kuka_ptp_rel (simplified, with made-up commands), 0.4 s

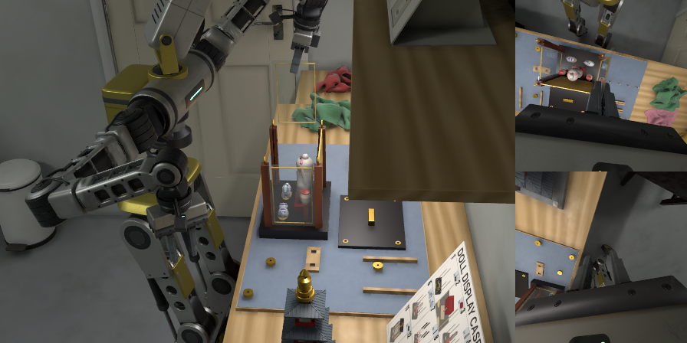R joints 108 101 -86 112 -85 111 -124, 283 -481 303, 0 0 -100, -70 -72 0, 31. L joints 143 44 -117 104 142 -101 66, 325 187 427, -25 -5 -97, -20 98 0, 2. Torso joints 464. Base. Camera 840 -1437 1186, -31 78 -54, 94 33 -6

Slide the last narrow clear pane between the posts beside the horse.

L: PTP_REL {A1 -0.60, A2 0.55, A3 -0.19, A4 1.46, A5 -0.70, A6 1.17, A7 0.40}
L: GRIP(0.4)
